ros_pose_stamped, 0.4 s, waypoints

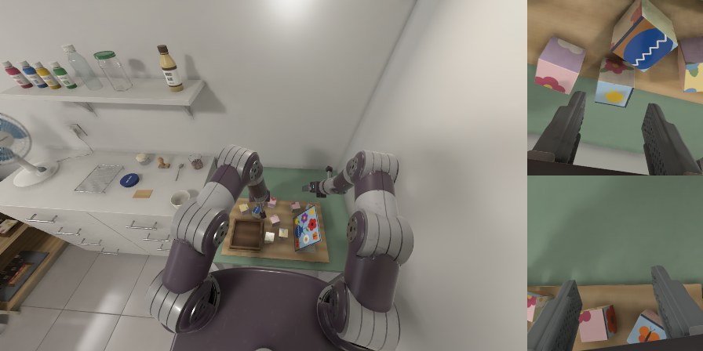R 583 -193 132, 47 32 -82, 15 -95 -28, 66. L 524 67 102, 45 4 -89, -10 100 0, 54. Base. Camera 21 5 871, 65 5 -76, 8 -100 0
right_pose: {position: {x: 0.5833, y: -0.1927, z: 0.1320}, orientation: {x: -0.954, y: -0.037, z: -0.255, w: 0.156}}
right_gripper: {position: 0.0660}
left_pose: {position: {x: 0.5240, y: 0.0671, z: 0.1024}, orientation: {x: -0.046, y: 0.971, z: 0.011, w: 0.233}}
left_gripper: {position: 0.0538}
base: {forward: 0.0000, left: 0.0000, turn_left: 0.000}

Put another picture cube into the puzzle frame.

right_pose: {position: {x: 0.5835, y: -0.1926, z: 0.1319}, orientation: {x: -0.954, y: -0.037, z: -0.255, w: 0.156}}
left_pose: {position: {x: 0.5571, y: 0.0694, z: 0.0516}, orientation: {x: -0.031, y: 0.972, z: 0.008, w: 0.233}}
